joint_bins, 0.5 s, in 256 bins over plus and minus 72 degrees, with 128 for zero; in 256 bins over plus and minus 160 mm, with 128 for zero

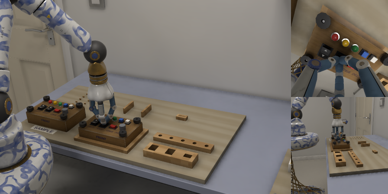R joints -25 28 -55 127 37 41 33, 389 -133 86, 1 1 -100, 1 -100 -1, 0, tips 0 -8 145, 6 3 145, -6 3 145. Torso joints 534. Base. Camera -598 -894 766, 77 46 -44, 48 -87 -7

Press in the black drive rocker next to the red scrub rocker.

115 122 121 129 120 132 140 2 128 119 133 140 135 135 116 135 135 128 128 128 128
